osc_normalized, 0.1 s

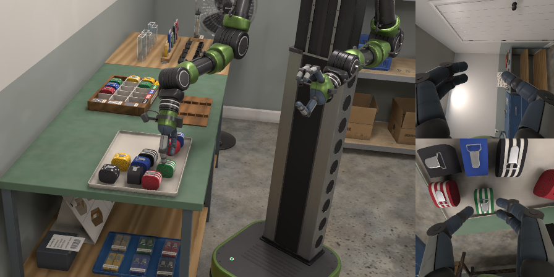R 602 -118 76, -1 -1 -100, -86 -51 1, 39, tips 0 -29 145, 12 28 147, -12 28 147. L 441 221 349, 99 -6 16, 17 11 -98, 55, tips 0 37 135, 12 -35 135, -12 -36 136. Base. Camera 1642 870 845, -70 -56 -44, -65 76 7

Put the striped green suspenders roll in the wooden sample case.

[-0.002, 0.003, -0.036, 0.000, 0.000, 0.000, 0.31, 0.000, -0.015, 0.000, 0.000, 0.018, 0.000, 0.000, 0.018, 0.000, 0.000, 0.000, 0.000, 0.000, 0.000, 0.000, 0.12, 0.000, 0.000, 0.000, 0.000, 0.000, 0.000, 0.000, 0.000, 0.000, 0.000, 0.000, 0.000]
